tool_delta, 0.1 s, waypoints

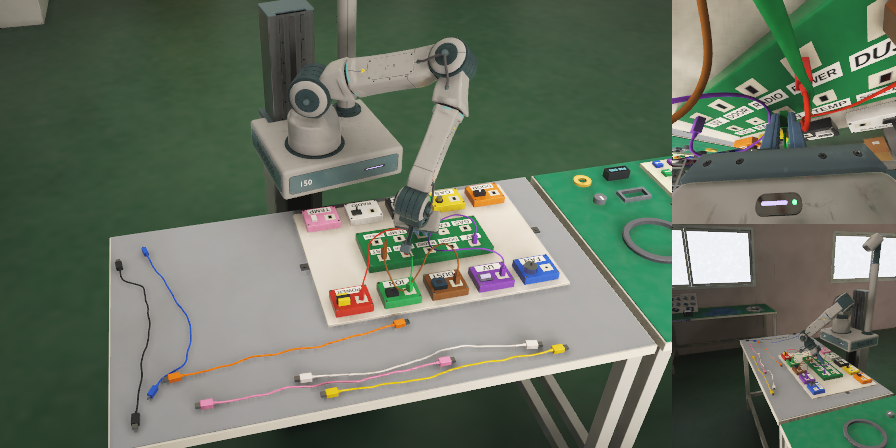R 220 1188 1484, 20 80 56, -96 4 29, 11. Base. Camera 1241, 0 62 79, 100 0 0

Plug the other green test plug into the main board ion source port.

R499500500500500500514 B500500500
